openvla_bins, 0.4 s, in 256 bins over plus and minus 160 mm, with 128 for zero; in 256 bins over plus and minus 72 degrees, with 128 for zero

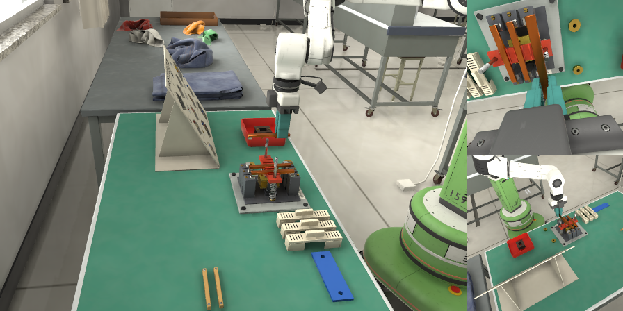R 129 -64 1093, -4 87 49, -15 -49 86, 11. Base. Camera 639, 4 -87 -49

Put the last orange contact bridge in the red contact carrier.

127 165 139 128 127 128 0 128 128 128
